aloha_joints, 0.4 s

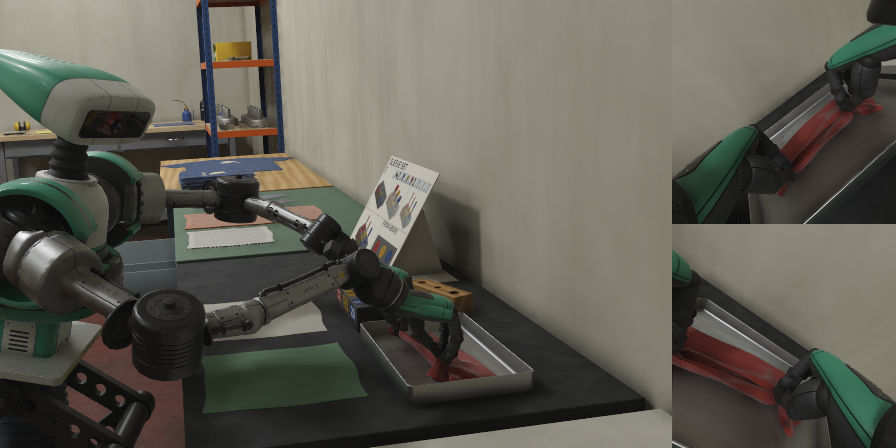R joints 77 37 -65 85 42 -52 42, 701 -120 46, 21 12 -97, 96 16 23, 0, tips 17 43 123, 21 50 126, 6 49 125, -13 47 121, -27 49 109. L joints 95 33 -91 95 39 -59 77, 648 32 49, 19 -15 -97, -98 3 -19, 0, tips 15 -39 125, 18 -53 126, 4 -49 126, -13 -47 121, -27 -49 109. Torso joints 172. Base. Camera 511 -1438 526, 2 98 -19, 100 -3 -5
[1.658, 0.571, -1.590, 1.650, 0.689, -1.026, 1.348, 0.00, 0.015, -0.039, 0.125, 0.018, -0.053, 0.126, 0.004, -0.049, 0.126, -0.013, -0.047, 0.121, -0.027, -0.049, 0.109, 1.339, 0.649, -1.138, 1.489, 0.731, -0.914, 0.732, 0.00, 0.017, 0.043, 0.123, 0.021, 0.050, 0.126, 0.006, 0.049, 0.125, -0.013, 0.047, 0.121, -0.027, 0.049, 0.109, 0.172, 0.000, 0.000, 0.000]

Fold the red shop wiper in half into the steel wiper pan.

[1.667, 0.565, -1.576, 1.628, 0.626, -1.008, 1.365, 0.00, 0.017, -0.062, 0.116, 0.019, -0.037, 0.120, 0.004, -0.042, 0.122, -0.013, -0.047, 0.121, -0.027, -0.048, 0.109, 1.358, 0.644, -1.127, 1.492, 0.695, -0.896, 0.751, 0.00, 0.021, 0.077, 0.102, 0.019, 0.028, 0.114, 0.005, 0.039, 0.119, -0.013, 0.048, 0.121, -0.028, 0.050, 0.109, 0.171, 0.000, 0.000, 0.000]
